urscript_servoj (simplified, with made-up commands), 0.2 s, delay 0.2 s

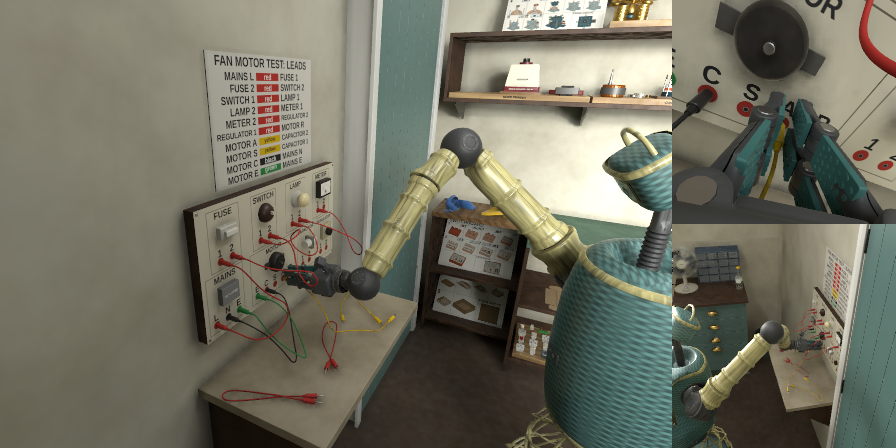R joints 136 7 33 106 -136 -71 -55, 904 -78 961, 92 -34 -17, -32 -93 16, 11. Torso joints 421. Base. Camera 617 921 1500, 15 -93 -34, -99 -17 2
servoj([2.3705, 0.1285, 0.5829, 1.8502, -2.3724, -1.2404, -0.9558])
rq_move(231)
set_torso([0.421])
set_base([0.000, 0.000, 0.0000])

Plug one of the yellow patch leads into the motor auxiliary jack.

servoj([2.3543, 0.1269, 0.5676, 1.8138, -2.3944, -1.2212, -0.9542])
rq_move(255)
